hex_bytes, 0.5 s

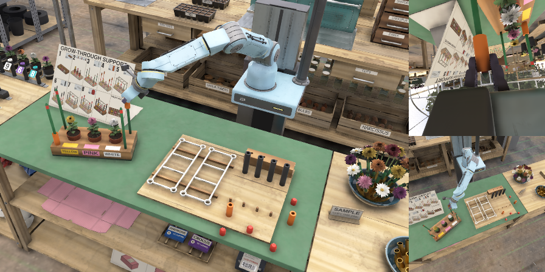R -264 835 1270, -57 78 24, -40 -1 -92, 21. Base. Camera 1064, 3 63 78, 100 -5 0

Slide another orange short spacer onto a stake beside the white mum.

AF97EFBC2800800800FFF800800800
